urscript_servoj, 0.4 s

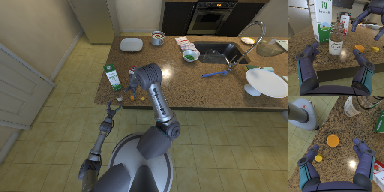R joints 138 10 -10 102 23 -32 -31, 363 -235 985, 14 19 -97, 99 -7 13, 66, tips 0 -39 96, 8 38 97, -8 38 97. L joints 34 14 119 90 15 9 -69, 389 -105 969, 56 -83 -4, -83 -56 0, 66, tips 0 39 96, 8 -38 97, -8 -39 97. Torso joints 381. Camera 28 -46 1603, 36 -34 -87, -69 -72 0
servoj([2.4049, 0.1773, -0.1823, 1.7846, 0.4078, -0.5525, -0.5418]) # right
rq_move(54) # right
set_thumb([0.000, -0.039, 0.096]) # right
set_index([0.008, 0.038, 0.097]) # right
set_middle([-0.008, 0.038, 0.097]) # right
servoj([0.5978, 0.2394, 2.0753, 1.5760, 0.2546, 0.1524, -1.1987]) # left
rq_move(53) # left
set_thumb([0.000, 0.039, 0.096]) # left
set_index([0.008, -0.038, 0.097]) # left
set_middle([-0.008, -0.039, 0.097]) # left
set_torso([0.381])

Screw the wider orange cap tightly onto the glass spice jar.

servoj([2.3149, -0.0117, -0.2419, 1.7092, 0.3285, -0.6422, -0.4707]) # right
rq_move(52) # right
rq_move(52) # left
set_thumb([0.000, 0.039, 0.095]) # left
